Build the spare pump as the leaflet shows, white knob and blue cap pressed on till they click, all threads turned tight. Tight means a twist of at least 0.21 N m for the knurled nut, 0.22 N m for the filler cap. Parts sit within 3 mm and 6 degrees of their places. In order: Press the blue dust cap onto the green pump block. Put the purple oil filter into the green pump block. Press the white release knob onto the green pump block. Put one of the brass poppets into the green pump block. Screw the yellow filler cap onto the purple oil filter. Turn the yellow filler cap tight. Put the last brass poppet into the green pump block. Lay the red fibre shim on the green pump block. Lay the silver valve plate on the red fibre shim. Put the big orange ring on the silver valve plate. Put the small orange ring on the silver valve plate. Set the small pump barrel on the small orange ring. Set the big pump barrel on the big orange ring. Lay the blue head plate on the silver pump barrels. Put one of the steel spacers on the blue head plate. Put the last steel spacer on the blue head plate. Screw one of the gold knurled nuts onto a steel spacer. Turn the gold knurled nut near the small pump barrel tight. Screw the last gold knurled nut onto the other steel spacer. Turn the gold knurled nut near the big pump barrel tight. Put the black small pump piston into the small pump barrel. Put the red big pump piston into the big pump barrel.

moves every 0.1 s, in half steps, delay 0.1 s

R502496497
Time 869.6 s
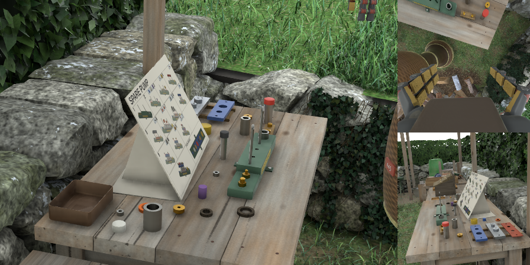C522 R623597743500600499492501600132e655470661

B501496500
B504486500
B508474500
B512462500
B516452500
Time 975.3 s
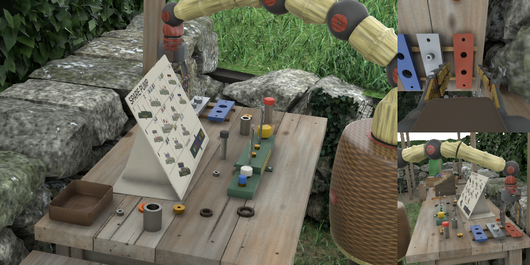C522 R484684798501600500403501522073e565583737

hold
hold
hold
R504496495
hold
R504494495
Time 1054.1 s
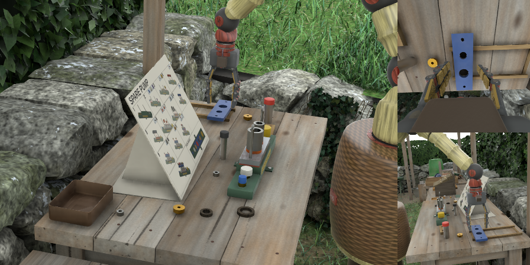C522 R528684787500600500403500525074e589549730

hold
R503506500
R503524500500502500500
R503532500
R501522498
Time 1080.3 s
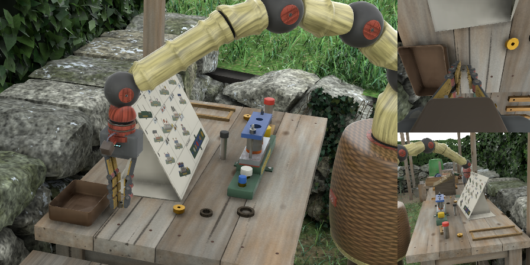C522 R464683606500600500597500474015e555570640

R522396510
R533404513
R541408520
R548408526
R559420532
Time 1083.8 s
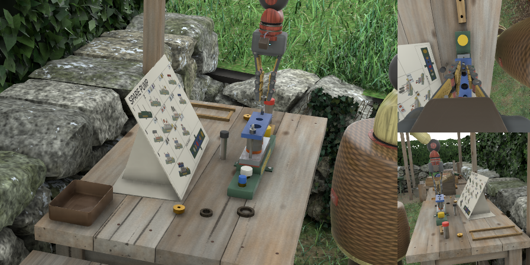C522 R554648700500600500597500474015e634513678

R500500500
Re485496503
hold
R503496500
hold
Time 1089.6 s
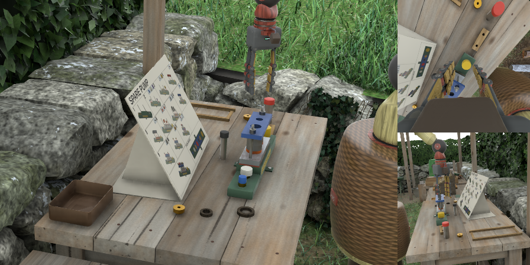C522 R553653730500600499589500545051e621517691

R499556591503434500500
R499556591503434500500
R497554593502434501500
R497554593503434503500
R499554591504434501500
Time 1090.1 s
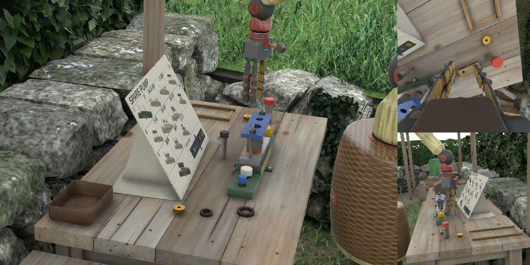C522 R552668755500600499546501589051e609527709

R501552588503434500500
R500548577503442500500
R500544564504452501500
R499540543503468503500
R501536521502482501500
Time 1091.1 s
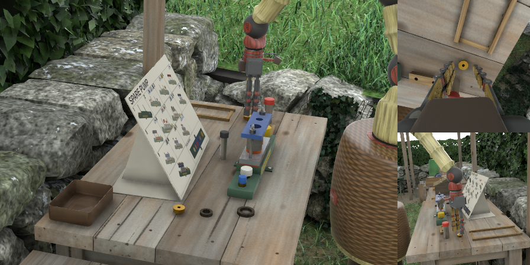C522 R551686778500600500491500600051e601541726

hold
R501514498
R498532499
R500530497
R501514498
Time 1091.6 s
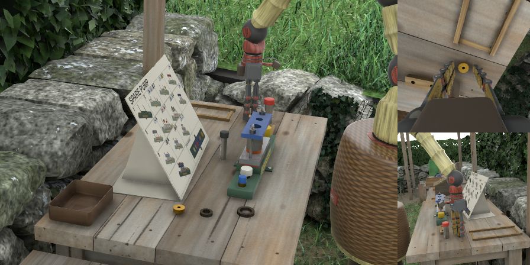C522 R551692778500600500491500600051e599544728

hold
hold
R501496498
R501498498500500500460
R501498498500500500460
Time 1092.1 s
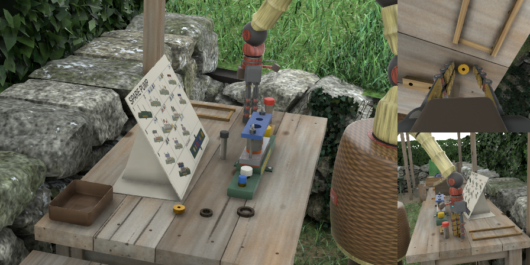C522 R551692778500600500491500600051e598544728

R501496498500500500460
hold
hold
R503496500502500501460
R503496500500500500460
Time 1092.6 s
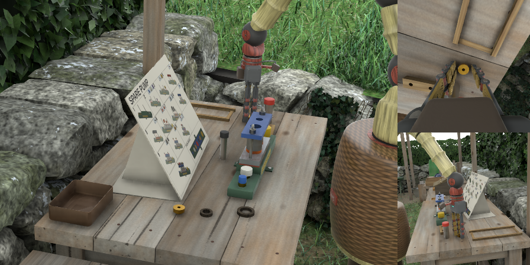C522 R551692778500600500491500600035e599544728

R503496497500500500465
R501496498
hold
hold
hold
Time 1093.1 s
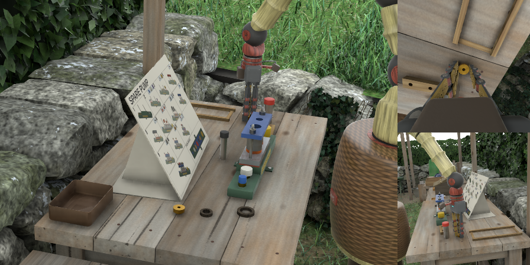C522 R551692778500600500491500600028e598544728

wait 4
R503496497
hold
hold
hold
R501470498
R503444497
R503422497
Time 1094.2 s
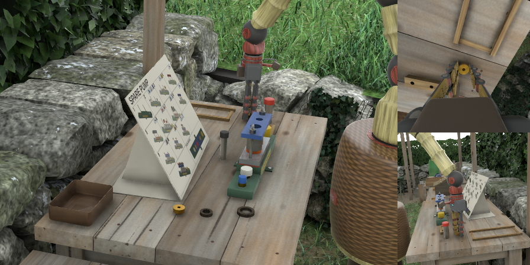C522 R551687778500600500491500600028e601541726

R502420494500498500500
R503434484498486499500
R503454467498470499500
R503460446500452500500
R503458426501436498500
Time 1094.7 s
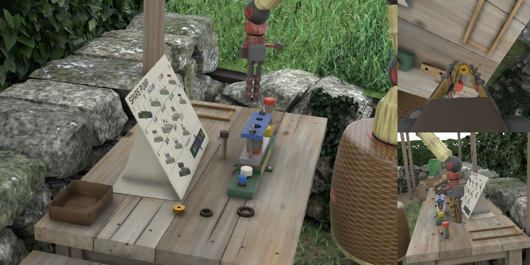C522 R551672772499600500470500595028e606531716

R504456411501424498500
R507454405498418499500
R507452405498416499500
R507454405498414499500
R505454404497414497500
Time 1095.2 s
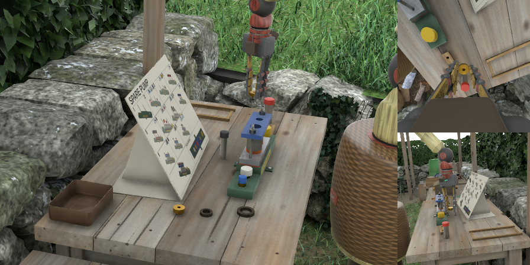C522 R552660747500600502412499548028e615521699

R505454404497416497500
R504452406498416499500
R505452404497414500500
R505452404497414500500
R505454404497416497500
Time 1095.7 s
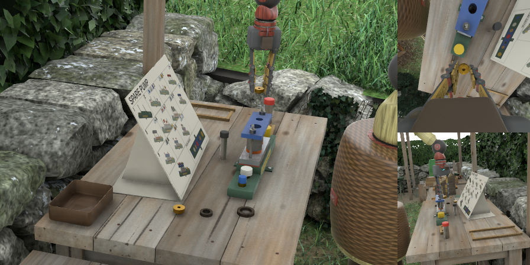C522 R553648721500600501405500470028e628514684

R503458413498424499500
R503466426498432499500
R502484440496444499500
R502502453496458499500
R501522470497472500500
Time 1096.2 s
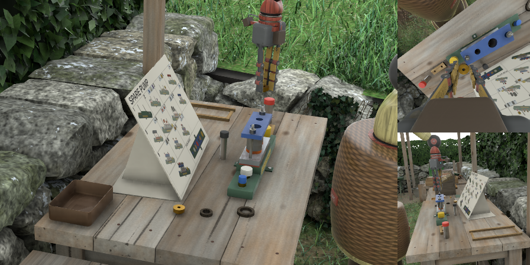C522 R554642702500600500437500422028e635512677

R502532481500484500500
R503522493500492500500
hold
hold
hold
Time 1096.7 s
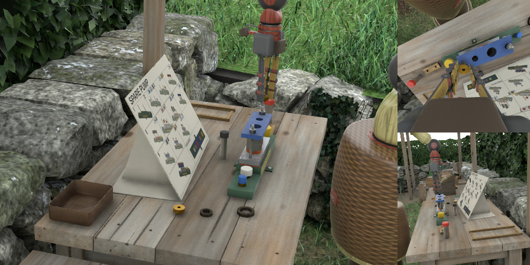C522 R554647700500600500443500418028e633513678

hold
hold
R500498500
R500498503
hold
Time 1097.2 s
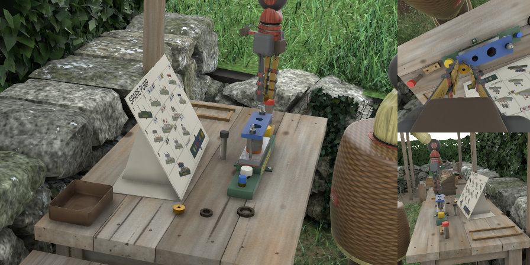C522 R554647700500600500443500418028e633513678

hold
hold
R503504500
R503510500
R503514500
R502514501
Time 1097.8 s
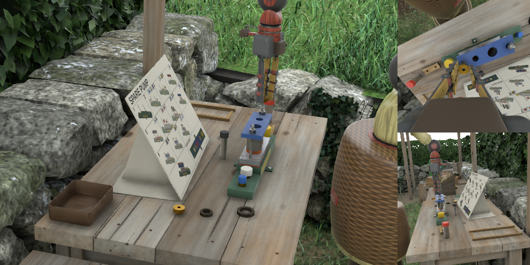C522 R554649700500600500443500418028e631514678

R503512500
R503510500
R503510500
R502510501
R502508501
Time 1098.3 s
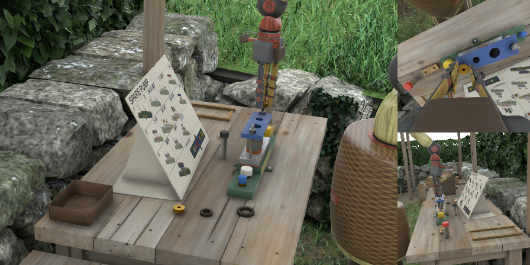C522 R554653700500600500443500418028e629514679

R502506501
hold
R501500498
hold
hold
R501500498499544502500
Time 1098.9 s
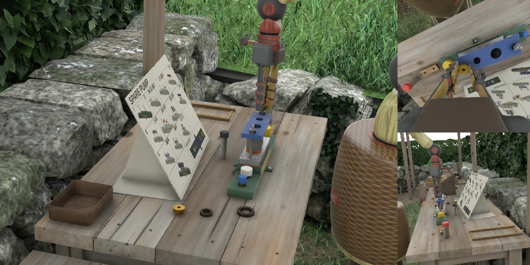C522 R554654700500600500443500418028e628515679

R501500498499588502500
R501500498500606500500
R501500498499608502500
R501500498500608503500
R501500498499608502500
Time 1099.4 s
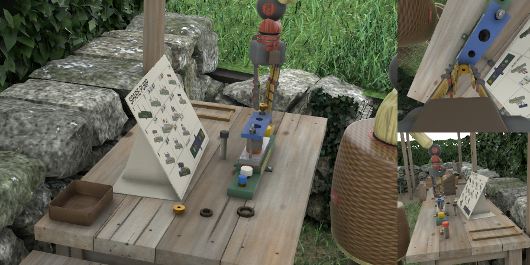C522 R554654700500600500401500485028e628515679

R501500498499608502500
R501500498499608502500
R501500498499608502500
R501500498500608503500
R501500498500608503500
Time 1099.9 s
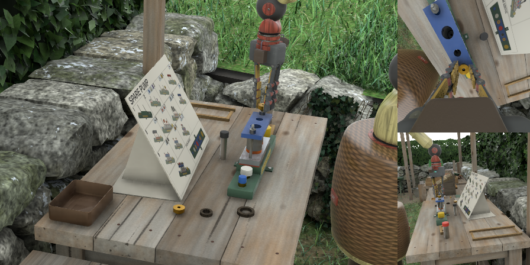C522 R554654700501600500434500575028e628515679

R501500498500608503500
R501500498500608503500
R501500498500606503500
R501500498499606502500
R501500498499608502500
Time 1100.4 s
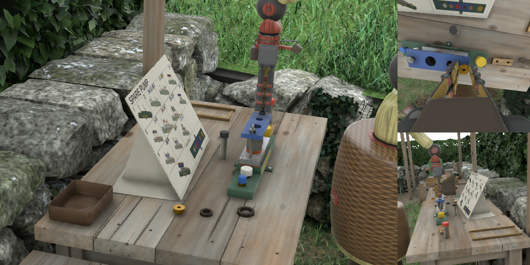C522 R554655700500600500526500596028e628515679

R501500498500608503500
R501498498500608503500
R501498498499608502500
R501498498499608502500
R501498498500608503500
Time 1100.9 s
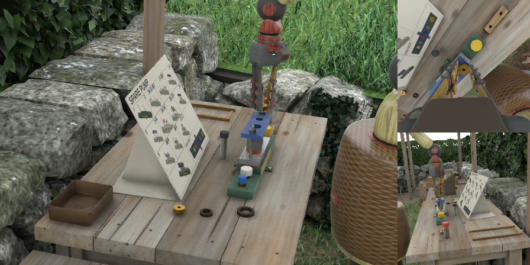C522 R554655700501600500595499530028e628515679

R501498498500608503500
R501498498500608503500
R501498498500608503500
R501498498500608503500
R501498498500608503500
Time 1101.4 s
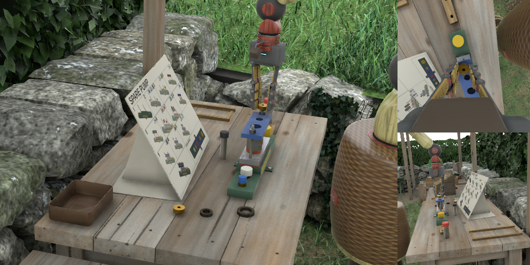C522 R554655700501600500577499436028e628515679

R501498498500608503500
R501498498500600503500
R501498498502562501500
R501498498502524501500
hold
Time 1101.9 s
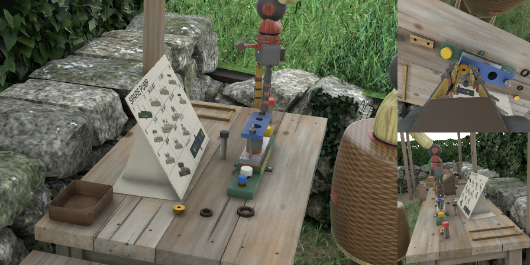C522 R554655700501600499511499401028e628515679

hold
R501498498502500501511
hold
hold
hold
hold
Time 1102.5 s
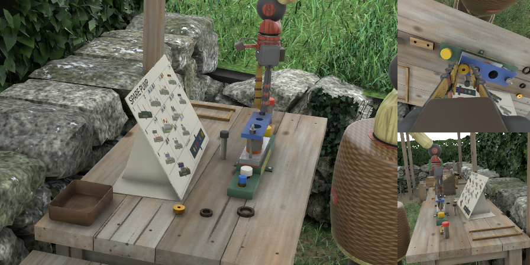C522 R554655700500600500510500400036e628515679

hold
R502496501500492500500
R502498501500456500500
R502498501500414500500
R503498500500396500500
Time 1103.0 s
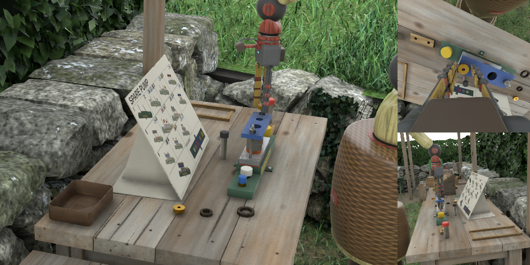C522 R554655700500600500532500405039e628515679

R503496500500392500500
R503496500500392500500
R502498501500392500500
R502498501500392500500
R503498500501392498500
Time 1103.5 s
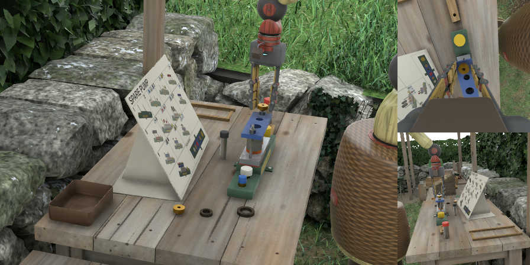C522 R554655700500600500597500477039e628515679

R503496500501390498500
R503496500500390500500
R502498501500392500500
R502498501500392500500
R502498501501392498500
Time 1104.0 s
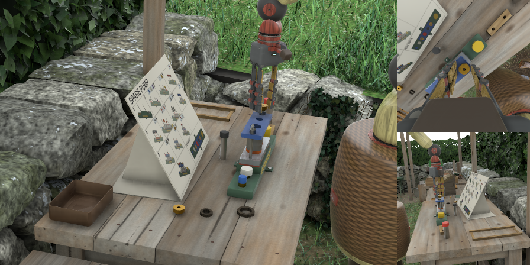C522 R554655700500600500570500571039e628515679

R502496501501392498500
R503496500500392500500
R503498500500392500500
R503498500500392500500
R502498501500392500500
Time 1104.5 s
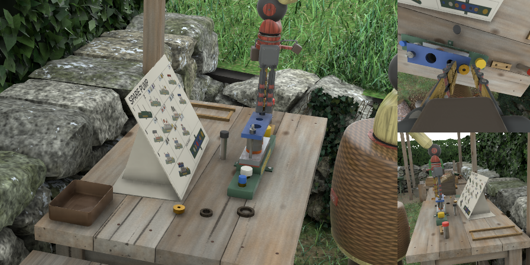C522 R554655700500600500477500597039e629515679

R502496501501392498500
R503498500501392498500
R501498498500390500500
R502498501500390500500
R502496501500392500500
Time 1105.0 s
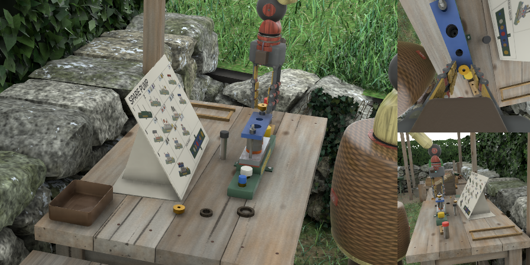C522 R554655700500600500405500531039e628515679

R503496500500400500500
R503498500500438500500
R503498500500478500500
R502498501500496500500
R502496501500500500481
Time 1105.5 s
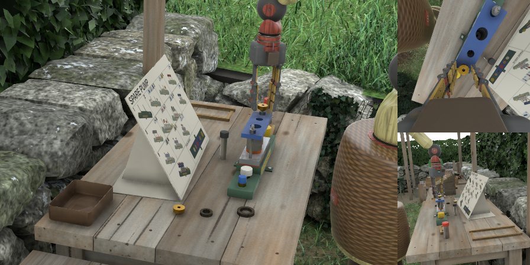C522 R554655700500600500404500473039e628515679

hold
hold
hold
hold
hold
hold
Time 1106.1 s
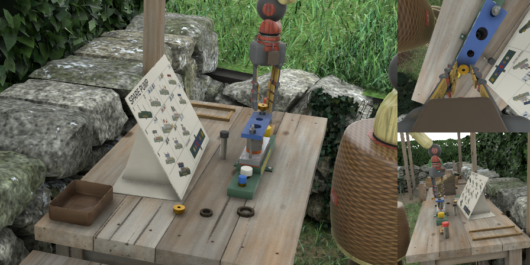C522 R554655700500600500404500473029e628515679

hold
hold
hold
R501498498500508500500
R501498498500544500500
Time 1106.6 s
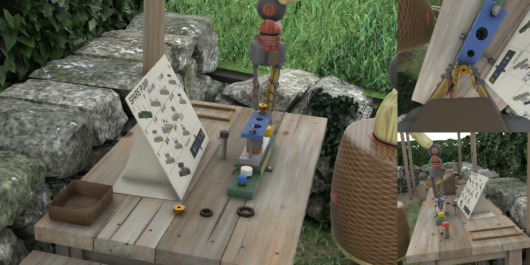C522 R554655700500600500403500474028e628515679

R501498498500586500500
R501498498499606502500
R501498498500608503500
R501498498502608501500
R501498498499608502500
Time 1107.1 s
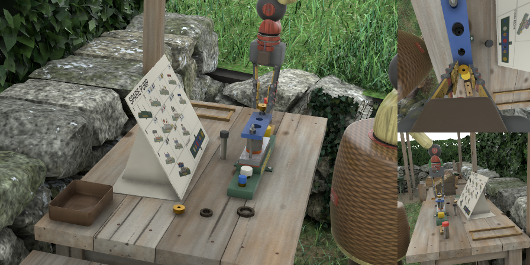C522 R554655700500600500415500553028e628515679

R501498498499610502500
R501496498500610503500
R501496498500608503500
R501496498500608503490
R501496498500608500500
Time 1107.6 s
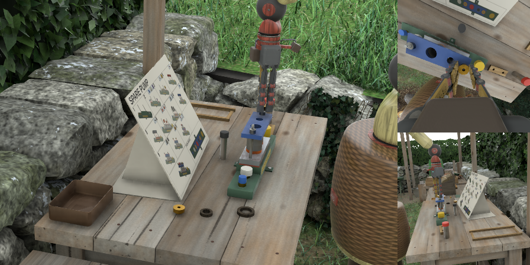C522 R554655700500600500501500600028e628515679

R501496498500608500500
R501496498500610503500
R501496498500610503500
R501496498502608501500
R501496498499608502500
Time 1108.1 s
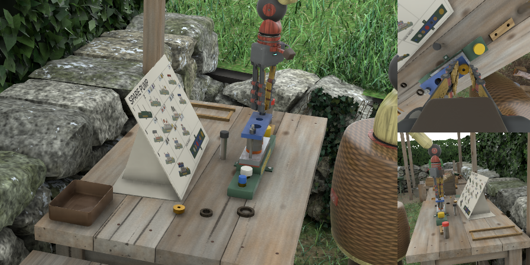C522 R554655700500600500586500551028e628515679

R501496498499608502500
R500496497499608502500
R501496498500610503500
R501496498500610503500
R501496498500608503500
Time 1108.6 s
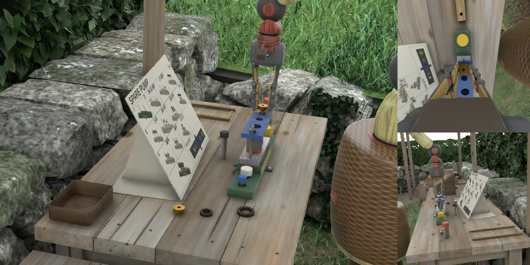C522 R554655700501600500589500454028e628515679

R501496498500608503500
R500496500500610503500
R500496500500602503500
R500496500502564501500
hold
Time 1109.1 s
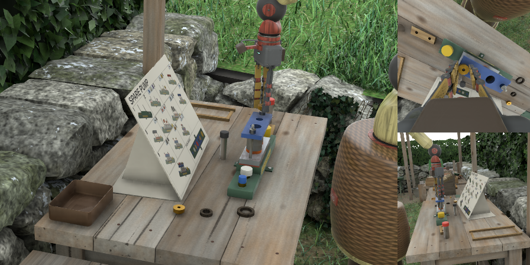C522 R554655700500600500514500401028e628515679

hold
hold
R500496500500500503511
hold
Re490496502
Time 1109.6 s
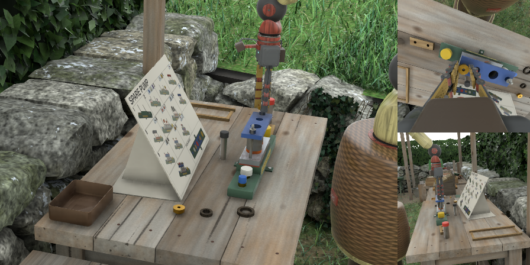C522 R554655700500600500509500400028e628515679

hold
hold
hold
R506496499500476500500
R503496500501432498500
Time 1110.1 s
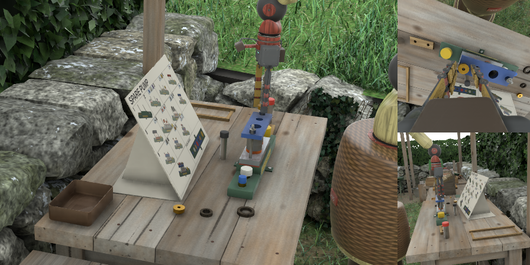C522 R554655700500600500516500401039e628515679

R503496500501402498500
R502498501500392500500
R502498501498392499500
R503498500500392500500
R503496500500392500500
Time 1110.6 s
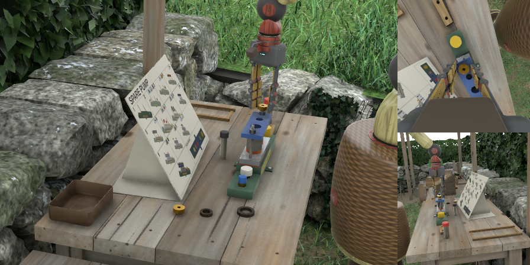C522 R554655700500600500591500458039e628515679

R503496500500390500500
R502498501501390498500
R502498501501392498500
R503498500500392500500
R503496500500392500500
